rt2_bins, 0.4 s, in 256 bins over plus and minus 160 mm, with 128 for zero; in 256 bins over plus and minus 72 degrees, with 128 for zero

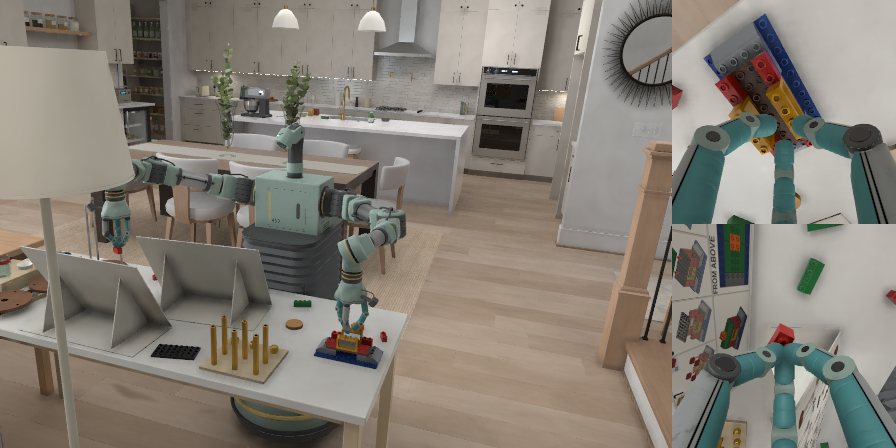R 566 -407 232, 0 0 -100, -93 36 0, 0, tips 0 -8 147, 6 4 148, -6 4 147. L 586 414 105, -3 0 -100, 100 1 -3, 16, tips 0 17 146, 14 -8 147, -14 -8 146. Base. Camera 1898 772 833, -91 -29 -29, -31 95 5

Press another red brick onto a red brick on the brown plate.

0 127 148 190 128 128 111 255 128 128 128 128 128 128 128 128 128 128 128 148 128 127 128 223 128 128 128 128 128 128 128 128 128 128 128 128
